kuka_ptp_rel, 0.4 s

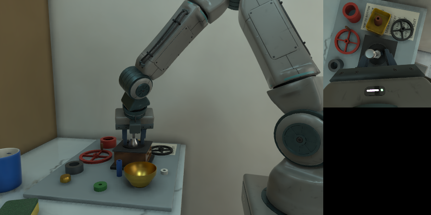R joints 38 23 39 123 -67 45 -65, 510 -134 91, 21 -46 -86, -91 -41 0, 44. Torso joints 488. Camera 257 504 316, 24 -96 -17, -97 -25 1

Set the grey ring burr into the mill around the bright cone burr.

PTP_REL {A1 0.55, A2 -0.98, A3 0.56, A4 -0.24, A5 1.47, A6 0.26, A7 -1.52}
GRIP(48.9)
